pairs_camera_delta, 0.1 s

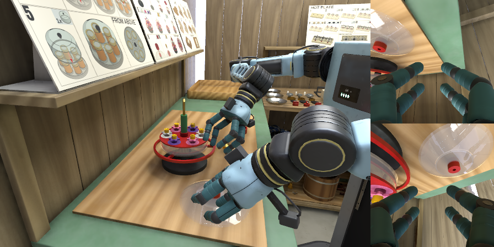R 90 55 642, -55 83 -8, 56 29 -78, 41, tips 18 -29 131, 19 28 131, -19 28 131, -19 -29 131. L 46 140 417, -53 55 64, -60 29 -75, 24, tips 18 20 131, 19 -20 131, -19 -20 131, -19 21 131. Base. Camera 427, -1 -93 -36

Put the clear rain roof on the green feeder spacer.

R: position x=+5 y=+55 z=-30 rotation rx=-0.4 ry=-6.0 rz=-2.1 grip=+1 index index_x=+0 index_y=+0 index_z=+0 middle middle_x=+0 middle_y=+0 middle_z=+0 ring ring_x=+0 ring_y=+1 ring_z=+0 | L: position x=+0 y=+0 z=+0 grip=-1 thumb thumb_x=+0 thumb_y=+0 thumb_z=+0 index index_x=+0 index_y=+0 index_z=+0 middle middle_x=+0 middle_y=+0 middle_z=+0 ring ring_x=+0 ring_y=+0 ring_z=+0 | base forward=+0 left=+0 turn_left=+0.0
